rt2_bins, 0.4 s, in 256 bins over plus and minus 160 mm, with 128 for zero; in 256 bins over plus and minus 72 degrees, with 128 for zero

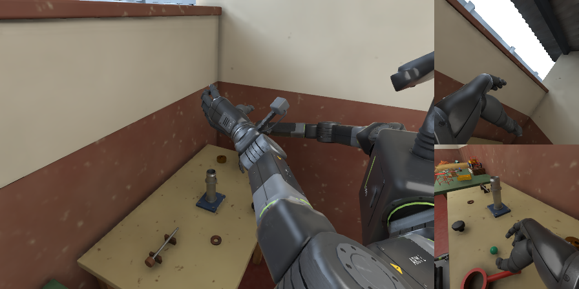R 490 -322 61, -37 48 -80, 79 62 0, 34, tips 15 13 124, 15 80 125, 6 44 74, -9 41 66, -22 39 60. L 467 32 519, 25 -97 -2, -90 -23 -38, 96, tips 15 12 123, 21 -106 124, 4 -106 125, -13 -107 122, -28 -104 102. Base. Camera 246 612 724, 35 -80 -49, -91 -41 2

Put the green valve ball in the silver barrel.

0 116 144 104 128 128 128 190 128 131 128 128 125 128 128 128 128 128 128 128 128 128 128 128 128 128 128 128 128 0 128 128 128 128 128 128 128 128 128 128 128 128 128 128 128 128 128 128
